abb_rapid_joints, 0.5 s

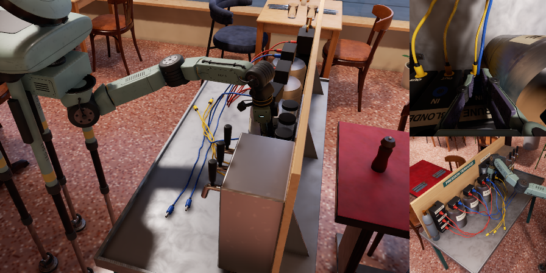R joints -37 107 83 60 -92 -98 -24, 889 84 170, 16 11 -98, -1 99 11, 15. Torso joints 570. Base. Camera 978 -901 922, -24 75 -62, 95 30 0
MoveAbsJ [-36.9,106.9,83.1,60.4,-91.8,-98.3,-24.4], vmax, fine, tool0;
g_MoveTo 15.3;
Set_torso [570.4];
Set_base [0.0,0.0,0.0];

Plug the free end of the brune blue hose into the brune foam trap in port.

MoveAbsJ [-36.9,106.8,83.0,60.5,-91.7,-98.3,-24.5], vmax, fine, tool0;
g_MoveTo 25.5;
